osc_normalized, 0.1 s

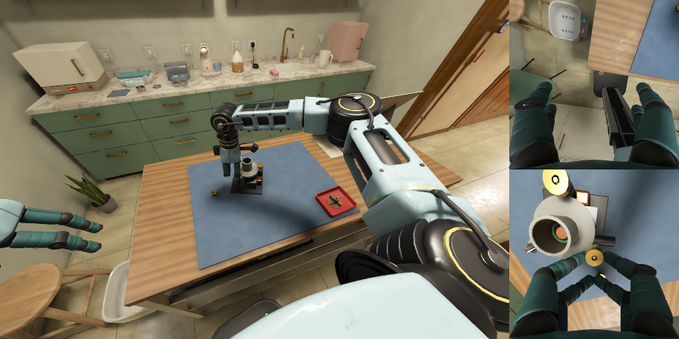R 533 -170 116, 0 0 -100, -90 43 0, 21, tips 18 -18 130, 19 19 131, -19 6 127, -19 -7 127. L 352 213 296, 0 0 -100, 0 -100 0, 112, tips 19 66 131, 19 -66 131, -19 -66 131, -19 66 131. Base. Head -28 47. Camera 124 -38 579, 60 -33 -73, -47 -88 0

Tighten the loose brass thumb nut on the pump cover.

[-0.020, 0.004, 0.001, 0.000, 0.000, 0.298, 0.51, -0.001, -0.010, 0.001, 0.000, 0.008, 0.000, 0.000, 0.008, 0.001, 0.000, -0.008, 0.001, 0.001, 0.003, -0.001, 0.000, 0.000, 0.000, -1.00, 0.000, 0.000, 0.000, 0.000, 0.000, 0.000, 0.000, 0.000, 0.000, 0.000, 0.000, 0.000, 0.000, 0.000, 0.000, 0.000, 0.000]
